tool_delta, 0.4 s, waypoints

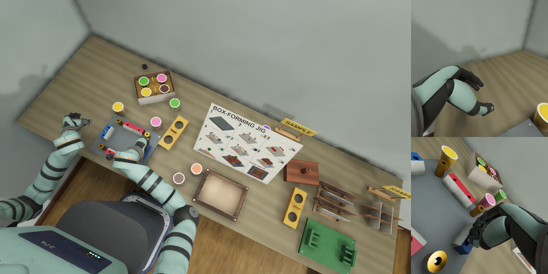R -180 898 224, -1 100 -2, 34 3 94, 18, tips 13 22 104, 18 52 105, 3 55 105. L -427 848 336, 27 78 57, 91 -1 -42, 39, tips 12 -13 104, 17 -65 105, 4 -65 105. Base. Camera 964, 10 95 30, 99 -11 0

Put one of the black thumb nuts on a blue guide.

R500500500500500500506t500497500i500503500m500503500 L500500500500500500501t500501500i500501500m500500500 B500500500
